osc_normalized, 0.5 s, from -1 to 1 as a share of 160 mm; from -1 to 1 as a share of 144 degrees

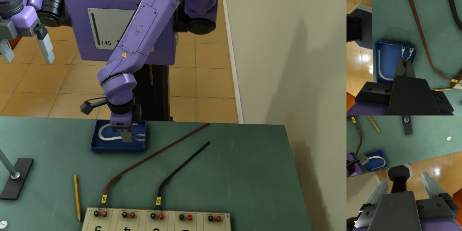R 390 -165 269, 0 0 -100, 0 -100 0, 94. L 436 64 43, 0 1 -100, 100 9 0, 9. Base. Camera 962 253 722, -67 -7 -74, -10 99 -1

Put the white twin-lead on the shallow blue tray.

[0.000, 0.000, 0.000, 0.000, 0.000, 0.000, -1.00, -0.003, -0.033, -0.130, 0.000, 0.000, 0.000, 1.00, 0.000, 0.000, 0.000]
